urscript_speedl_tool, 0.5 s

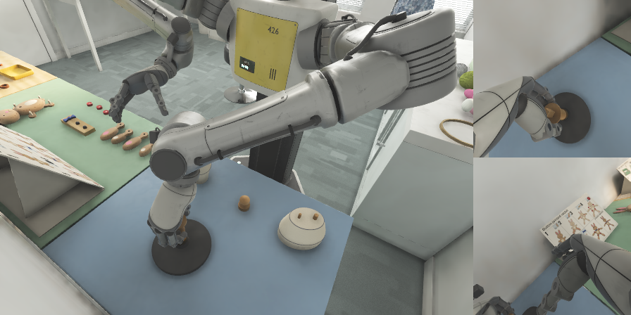R -228 351 528, 15 43 -89, -99 7 -14, 104, tips 9 -10 133, 25 112 135, 7 113 135, -11 113 131. L -107 492 303, 14 95 29, 45 -32 83, 32, tips 14 -26 134, 25 -74 135, 6 -73 135, -11 -70 132. Base. Camera 602, 4 68 73, 100 -5 0

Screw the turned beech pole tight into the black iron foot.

speedl(in_tool([0.000, 0.000, 0.000, 0.00, 0.00, 0.00]), a=5) # right
rq_move(0) # right
set_thumb([0.000, 0.000, 0.000]) # right
set_index([0.000, 0.000, 0.000]) # right
set_middle([0.000, 0.000, 0.000]) # right
set_ring([0.000, 0.000, 0.000]) # right
speedl(in_tool([0.006, -0.003, -0.002, 0.00, 0.66, -1.96]), a=5) # left
rq_move(147) # left
set_thumb([-0.002, 0.011, 0.000]) # left
set_index([0.000, -0.010, 0.000]) # left
set_middle([0.000, -0.012, 0.000]) # left
set_ring([0.000, -0.021, 0.000]) # left
set_base([0.000, 0.000, 0.000])
